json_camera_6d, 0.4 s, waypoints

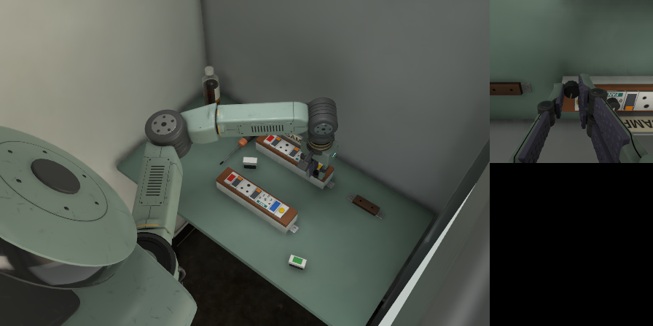R 200 22 1269, 8 52 85, -78 -50 38, 18. Base. Camera 1130, -1 -60 -80
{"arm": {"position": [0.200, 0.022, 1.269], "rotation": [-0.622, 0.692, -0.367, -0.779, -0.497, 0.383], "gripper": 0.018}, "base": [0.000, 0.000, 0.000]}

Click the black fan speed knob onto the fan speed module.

{"arm": {"position": [0.105, 0.057, 1.245], "rotation": [-0.532, 0.737, -0.416, -0.844, -0.423, 0.330], "gripper": 0.009}, "base": [0.000, 0.000, 0.000]}
